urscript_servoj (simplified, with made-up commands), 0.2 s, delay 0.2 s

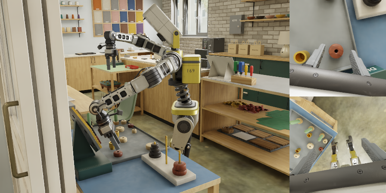R joints 113 13 -93 75 -68 98 -117, 465 -23 1183, 0 0 -100, 0 -100 0, 110. L joints 66 83 -94 71 97 -88 1, 262 574 886, -41 -11 -91, -26 97 0, 60. Torso joints 473. Base. Camera -126 1788 1417, 19 -95 -23, -98 -19 -3
right: servoj([1.9800, 0.2234, -1.6175, 1.3101, -1.1954, 1.7147, -2.0366])
right: rq_move(0)
left: servoj([1.1604, 1.4508, -1.6408, 1.2341, 1.6980, -1.5404, 0.0206])
left: rq_move(116)
set_torso([0.473])
set_base([0.000, 0.000, 0.0000])

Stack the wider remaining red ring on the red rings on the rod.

left: servoj([1.1106, 1.4121, -1.6576, 1.1861, 1.7202, -1.4760, 0.0022])
set_base([0.000, 0.000, 0.0003])
